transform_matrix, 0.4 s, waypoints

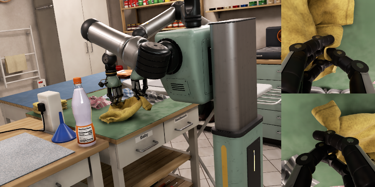R 453 -85 965, 1 0 -100, 26 97 0, 0, tips 0 8 140, 23 -15 139, 0 21 152, -23 -14 138. L 579 -8 934, 0 0 -100, 100 2 0, 0, tips 0 6 145, 23 1 144, 0 -12 148, -23 6 144. Base. Camera -607 1011 1347, 68 -70 -24, -73 -67 -10
right matrix: -0.966 0.259 0.008 0.453 0.259 0.966 0.001 -0.085 -0.007 0.003 -1.000 0.965; gripper: 0.000; thumb: 0.000 0.008 0.140; index: 0.023 -0.015 0.139; middle: 0.000 0.021 0.152; ring: -0.023 -0.014 0.138
left matrix: -0.017 1.000 -0.001 0.579 1.000 0.017 0.001 -0.008 0.001 -0.001 -1.000 0.934; gripper: 0.000; thumb: 0.000 0.006 0.145; index: 0.023 0.001 0.144; middle: 0.000 -0.012 0.148; ring: -0.023 0.006 0.144
base: 0.000 0.000 0.000

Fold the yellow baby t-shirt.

right matrix: -0.998 0.009 0.057 0.455 0.008 1.000 -0.019 -0.105 -0.058 -0.018 -0.998 0.998; thumb: 0.000 0.026 0.126; middle: 0.000 -0.016 0.136; ring: -0.023 -0.013 0.138
left matrix: -0.040 0.998 0.053 0.574 0.999 0.040 -0.003 0.005 -0.005 0.053 -0.999 0.981; thumb: 0.000 -0.006 0.139; middle: 0.000 0.000 0.144
